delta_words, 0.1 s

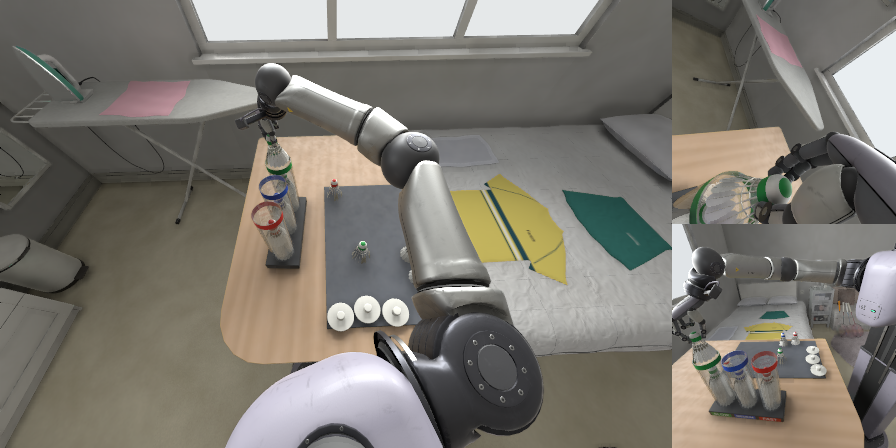R -179 395 529, 0 100 0, -52 0 85, 21, tips 13 21 105, 20 54 106, 5 55 105, -9 34 54. Base. Head -21 57. Camera 735, 0 84 54, 100 0 0

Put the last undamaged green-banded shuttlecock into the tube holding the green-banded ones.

R left 1 down 7 near 1 close 15t500504499i499497499m500499499r500500500 B500500500
